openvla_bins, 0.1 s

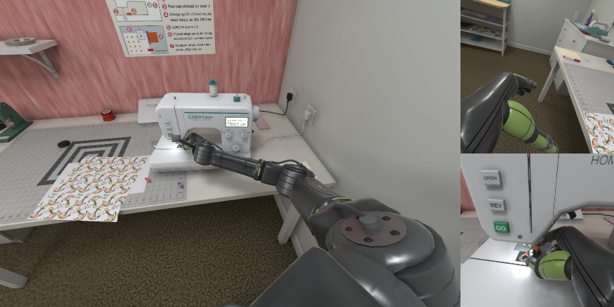R -197 -24 784, -60 35 72, 17 -83 54, 0, tips 32 58 112, 22 91 127, 5 40 64, -10 38 59, -22 38 54. L -568 262 355, -33 -1 94, 91 -27 32, 96, tips 15 12 123, 21 -106 124, 4 -106 125, -13 -107 122, -28 -104 102. Base. Head -35 42. Camera 596, 0 -75 -67

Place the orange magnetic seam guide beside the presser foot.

128 128 128 128 128 128 1 127 130 126 128 128 128 128 128 128 128 128 128 128 128 128 128 128 128 128 128 128 255 128 128 128 128 128 128 128 128 128 128 128 128 128 128 128 128 128 128 128 128
